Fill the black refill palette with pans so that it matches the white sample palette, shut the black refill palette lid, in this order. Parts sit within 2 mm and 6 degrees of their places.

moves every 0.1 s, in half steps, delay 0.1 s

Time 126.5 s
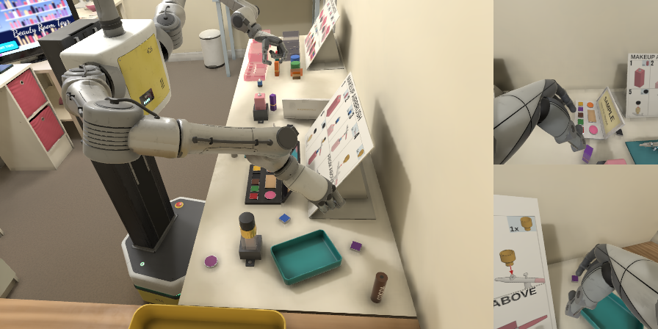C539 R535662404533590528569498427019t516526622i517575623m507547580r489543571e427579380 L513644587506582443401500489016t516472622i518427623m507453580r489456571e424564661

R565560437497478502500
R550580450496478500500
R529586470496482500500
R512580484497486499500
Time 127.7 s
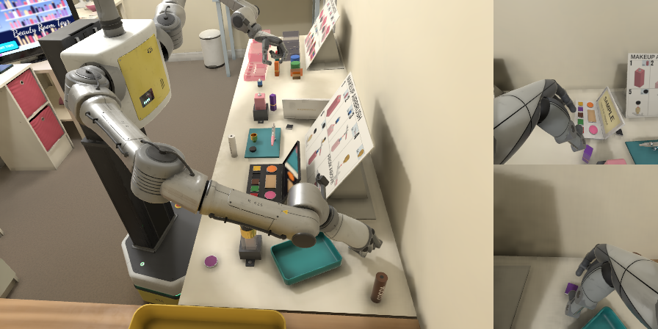C539 R551686389522593531584498446019t516526622i517575623m507547580r489543571e436611387 L513644587506582443401500489016t516472622i518427623m507453580r489456571e424564661

R498504501
R498512501
R497520502
R497522502
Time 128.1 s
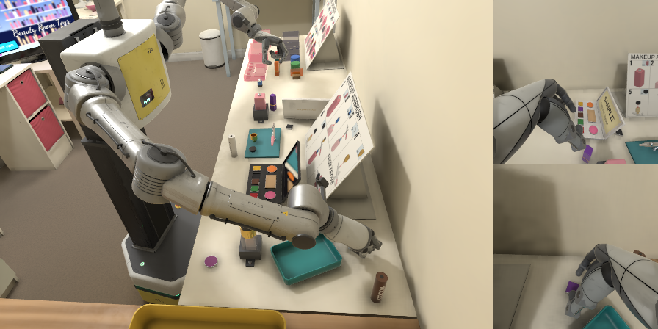C539 R551688389522593531584498446019t516526622i517575623m507547580r489543571e437612387 L513644587506582443401500489016t516472622i518427623m507453580r489456571e424564661

R497518502
R497512502
hold
hold
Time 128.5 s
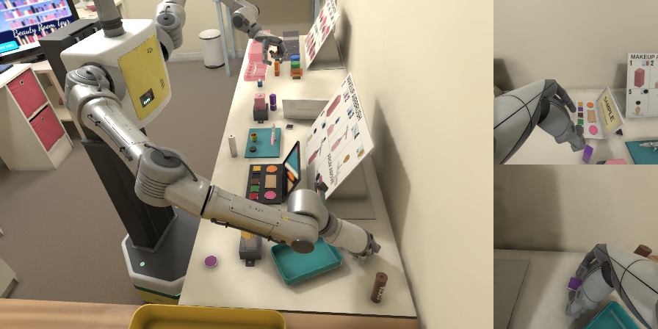C539 R551692390522593531584498446019t516526622i517575623m507547580r489543571e437615388 L513644587506582443401500489016t516472622i518427623m507453580r489456571e424564661

Rt500502500i500499500
Rt501505500i501495500
hold
Rt501505500i501495500
Rt501505500i500495500
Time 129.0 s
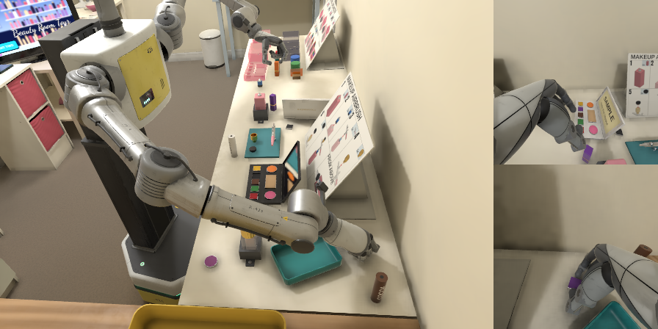C539 R551692390522593531584498446013t516530622i518571623m507547580r489543571e437615388 L513644587506582443401500489016t516472622i518427623m507453580r489456571e424564661

Rt501505500
Rt500502499i500499499
Rt500503498i500497498m500500497r500500497
Ri501497498
R497494499t500504499i501496499m500500496r500500497
